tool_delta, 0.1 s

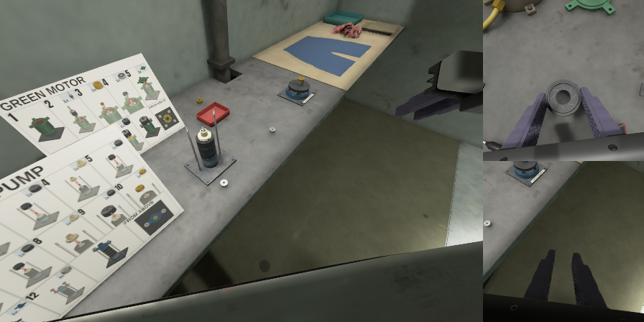R 386 247 331, 14 82 55, 97 1 -26, 28. L -855 491 -365, -50 86 13, 25 0 97, 57. Base. Camera 529, 0 79 61, 100 0 0

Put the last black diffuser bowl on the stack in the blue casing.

R500500500 L521499465500500500490
